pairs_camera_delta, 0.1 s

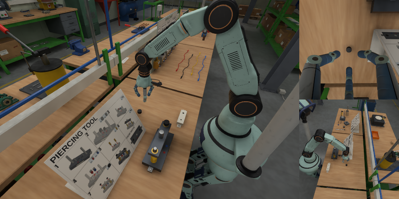R -33 -20 852, -3 76 65, -80 37 -47, 51, tips 0 -34 146, 29 17 146, -29 17 146. Base. Camera 704, 4 -75 -66

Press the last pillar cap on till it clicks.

position x=-25 y=+27 z=+37 rotation rx=+0.4 ry=-0.3 rz=+0.3 grip=-1 thumb thumb_x=+0 thumb_y=+0 thumb_z=+0 index index_x=+0 index_y=+0 index_z=+0 middle middle_x=+0 middle_y=+0 middle_z=+0 | base forward=+0 left=+0 turn_left=+0.0
